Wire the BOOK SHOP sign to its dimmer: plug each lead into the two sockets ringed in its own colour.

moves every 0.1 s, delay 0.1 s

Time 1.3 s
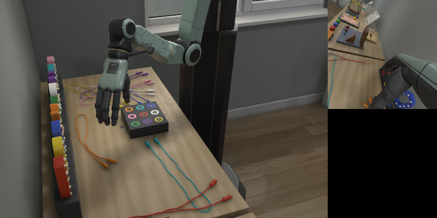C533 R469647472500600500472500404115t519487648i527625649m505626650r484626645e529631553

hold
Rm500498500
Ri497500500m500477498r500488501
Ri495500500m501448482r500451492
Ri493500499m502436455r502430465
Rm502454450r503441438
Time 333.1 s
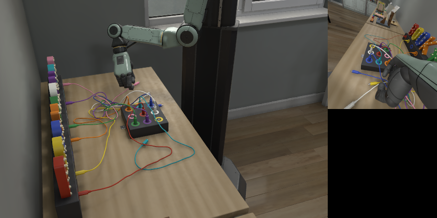C533 R470689587525596510496512401010t522536629i523577630m508552590r486548580e535623586

R500526502493496493500
R500527501494497496500
R500524501495498498500
R501517500
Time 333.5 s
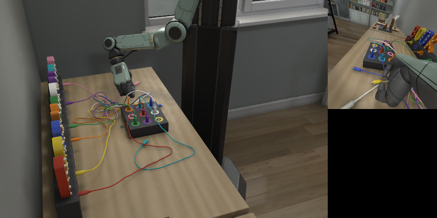C533 R471701588534594501502501400010t522536629i523577630m508552590r486548580e523620591

R500511500
R500506500
R500502500
hold
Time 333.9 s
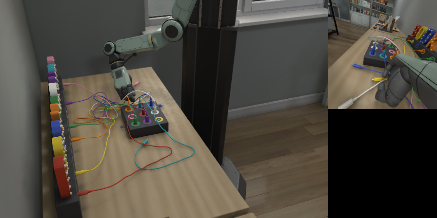C533 R471705588534594501502500400010t522536629i523577630m508552590r486548580e520619592

hold
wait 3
R500493500
R500486500
R501479500501499502500
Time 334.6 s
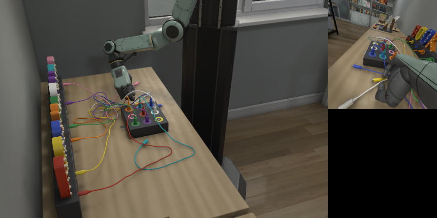C533 R470703588534594501502500400010t522536629i523577630m508552590r486548580e521619592

R501475500503498504500
R501475500506499508500
R501476500507500511500
R502476500508499512500
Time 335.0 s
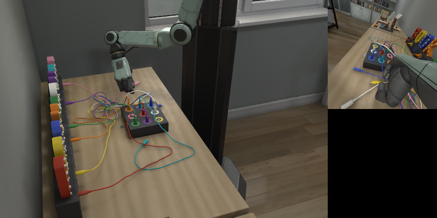C533 R470693588525597507503507400010t522536629i523577630m508552590r486548580e529622589

R503475502509496513500
R505477505509494513500
R506480509510492513500
R508485513511490510500
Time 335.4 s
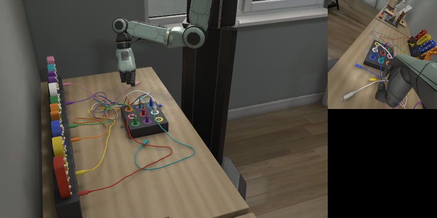C533 R471682590504598521507521402010t522536629i523577630m508552590r486548580e542624584

R510491516511488506500
R510496517511486502500
R510500517510485500500
R510503516510485499500
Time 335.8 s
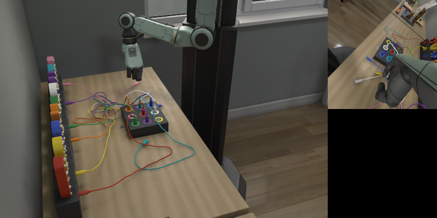C533 R475678598491593536523537410010t522536629i523577630m508552590r486548580e550624582

R510507516510485498500
R509512513509484497500
R507516511508484496500
R505519507506485494500
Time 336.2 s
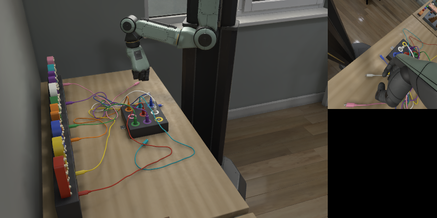C533 R479682605484588545545547424010t522536629i523577630m508552590r486548580e553624581

R503522504503486491500
R501524502502486488500
R501526500501486488500
R500527500499488487500
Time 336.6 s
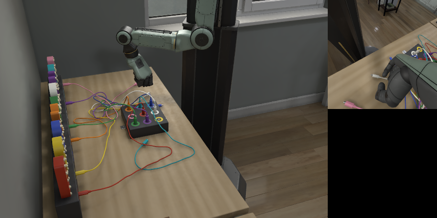C533 R480692606486588546567542439010t522536629i523577630m508552590r486548580e549624582

R501528500497491486500
R500522500496495486500
R500513500496498488500
R499507500496500492500
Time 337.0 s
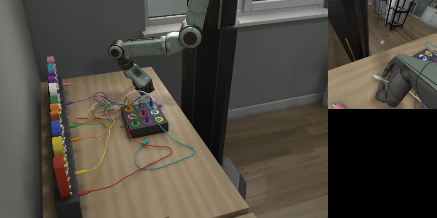C533 R481703606500591541581525446010t522536629i523577630m508552590r486548580e537623584

R500504500497501495500
R501501500498500497500
R500500500
hold
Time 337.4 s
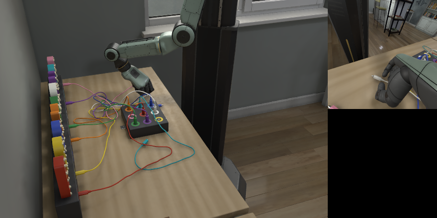C533 R481705606506592537582517445010t522536629i523577630m508552590r486548580e530622585

hold
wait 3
R504502501499500498500
R508505502498500496500
R510508503497500494500
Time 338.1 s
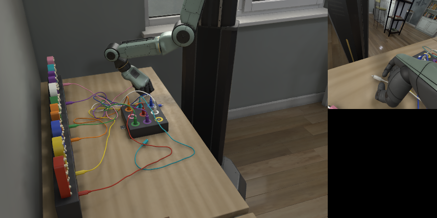C533 R481705606507593537582515445010t522536629i523577630m508552590r486548580e529622585

R510510503496500494500
R507511502496499495500
R504511501497499495500
R502510501497500496500
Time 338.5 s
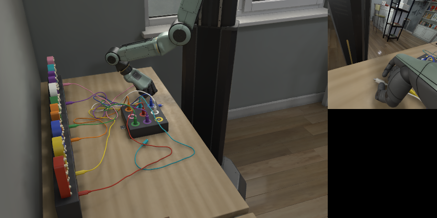C533 R486710607515594532583505445010t522536629i523577630m508552590r486548580e526621587

R500508501498500497500
R500507500
R500505500
hold
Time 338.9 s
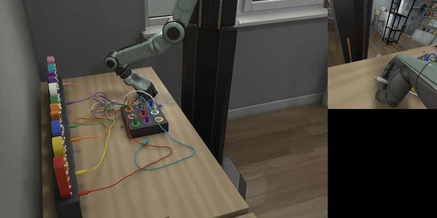C533 R486713607519594529584500445010t523536628i523577630m508552590r486548580e520619588

hold
Ri500499501
Rt499504501i500496501
hold
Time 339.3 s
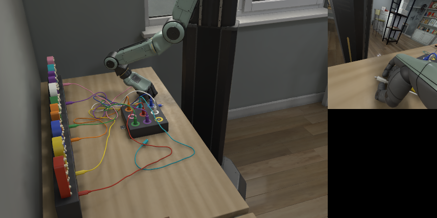C533 R486714607519594529584500445010t523536628i523577630m508552590r486548580e520619588

Ri500495500
Ri501495500
Ri501495500
Rt499502500i500495500
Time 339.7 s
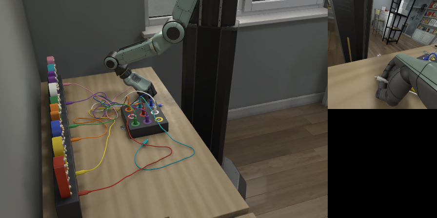C533 R486714607519594529584500445003t523539628i524571631m508552590r486548580e520619588

Rt500498500i499500500
Rt500505498i501495497m500500498r500500498
Rt501512494i502489493m500499496r500500496
Rt501518492i503484491
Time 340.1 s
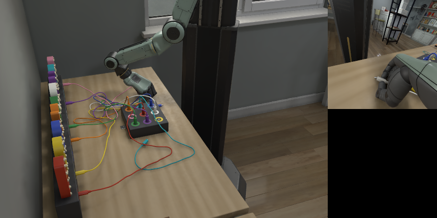C533 R486714607519594529584500445001t523540627i525568630m508552589r486548579e520619588

Rt502516493i503486492m500500496r500500496
Rt502517493i503485492m500500496r500500497
R501499499m500500496r500500497
R501496499t502517492m500500496r500501497
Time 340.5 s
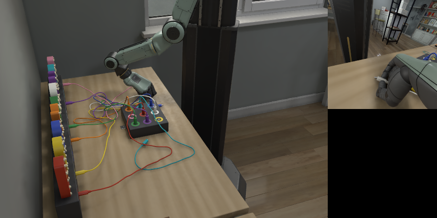C533 R486714607519594529584500445000t523541627i525567629m508552583r486548574e520619588

R500494500t502515492i503486492m500500496r500501497
R500492500t501511495i502489495m500500496r500501497
R500493500501500502500t501507497i501493497m500500496r500501497
R500495500502500504500m500501497r500501497
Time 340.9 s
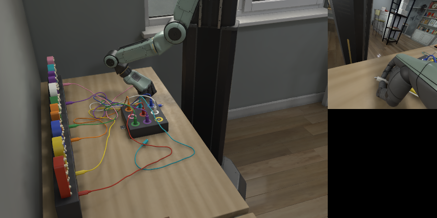C533 R486711607519594529584500445000t522542628i525567630m508552578r486549570e522620588

R501495500504500506500r500501498
R501494500506500508500m500502499r500502498
R501492500507500510500
R500488499507500512500
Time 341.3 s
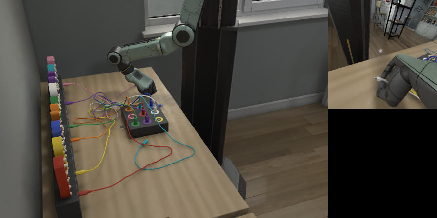C533 R486708608509593536583513446000t522541628i525568630m508554576r486552567e530622586

R500481499508503513500i502492496
R500475499510507513500t502510495i502490494
R499473499510509512500t502512494i502488493
R499473500510511511500t502514493i502487492
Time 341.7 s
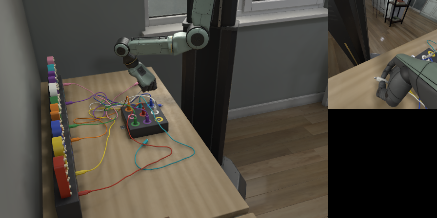C533 R485699608494587548575536444000t522541628i525567630m508554575r486552567e544624583

R498473500509512511500t502515492i503485491
R498474499509512512500t503517491i504484490
R498474499509512511500
R499474500508513510500t503518491i504483490
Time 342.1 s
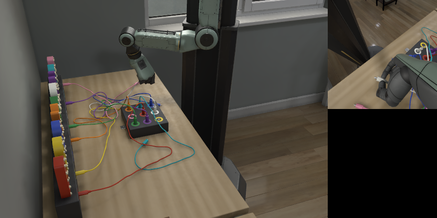C533 R484687608490578561556556438000t523542628i525567630m508554575r486552567e553624581

R498475499507513510500
R496475499507514510500
R494476498506514510500
R492478496505514511500
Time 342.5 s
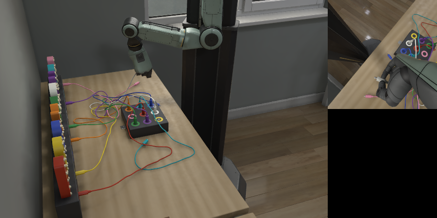C533 R483675608492570571533569436000t523542628i525567630m508554575r486552567e558624581

R490480495505514511500
R488481494504514511500
R485483493503515510500
R483485492502515510500
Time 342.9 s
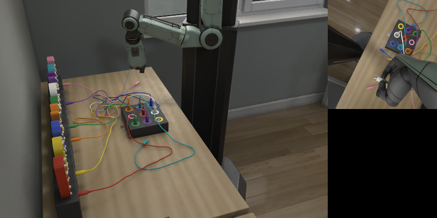C533 R479666606497564577507577437000t523542628i525567630m508554575r486552567e557624582

R482487491501516510500
R481490490501516509500
R480491490500516508500
R480493490499517507500
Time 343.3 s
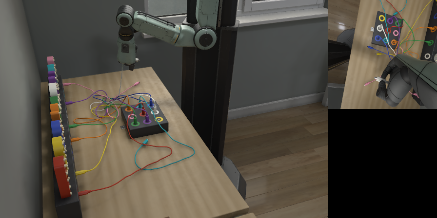C533 R471660602508562578480578440000t523542628i525567630m508554575r486552567e551624582

R480494490499517507500
R480496490499517507500t502517491i503485491
R480497489498517507500t502513494i502488494m500500499
R480497489498517506500t501508497i501492497
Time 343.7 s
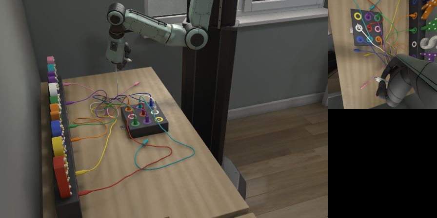C533 R462658597522565573457574447000t522542628i525567630m508554575r486552567e541624581

R479498490498517506500
R479499490498517506500
R480500490497517505500t502509496i502492495m500500501
R481500490497517504500
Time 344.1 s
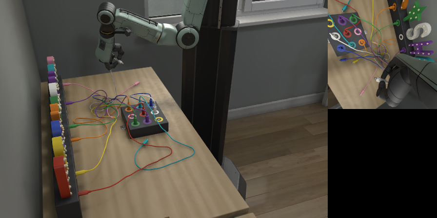C533 R454658592534569564439568459000t522541628i524567631m508554575r486552567e532623580

R481499490497518504500t502510496i502491495
R481499489498518504500t502509496
R481500489498518504500
R482500488498518504500t502510496
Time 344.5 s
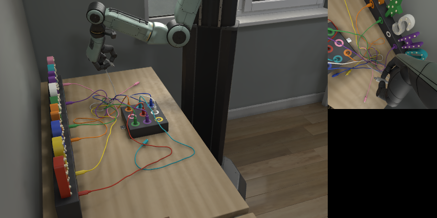C533 R446658587546573550426563476000t523541628i525567631m508554575r486552567e522620579

R482499488498517504500t502512495i502489494
R482499488498517504500t502510496i502491495
R483500488498518503500t502511495i502489494
R484500488499518503500t502509496i501491495
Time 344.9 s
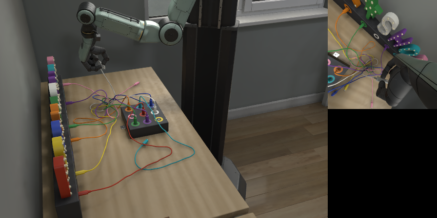C533 R438658581554577534419559496000t523542629i526567631m508554575r486552567e514617577

R484500487499518504500t502511494i500489493
R485500486499518504500t502513493i500487492
R486499485500518503500t502515492i502486491
R487499484500518503500t502517491i503484490
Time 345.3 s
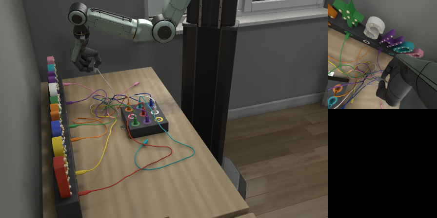C533 R431658575558580517419555518000t523542628i524567631m508554575r486552567e507614576

R488500483500518504500t503518490i504483489
R489500482500518505500
R492501480500518505500
R495502480500517506500
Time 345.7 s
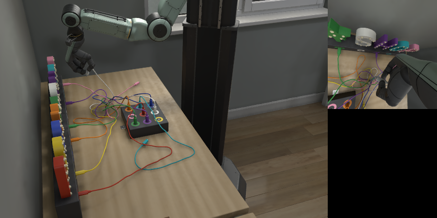C533 R426659566556583501424551540000t523542628i525567631m508554575r486552567e502611573

R496506480500516508500
R497511482500516509500
R498516485499516509500
R499520489498516509500
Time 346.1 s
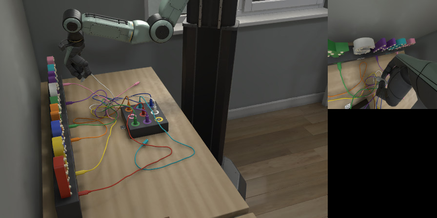C533 R423663557545589489431542559000t523542628i525567631m508554575r486552567e503612570

R499523492498516510500
R500524494498516510500
R501526496498516510500
R501527497497516509500
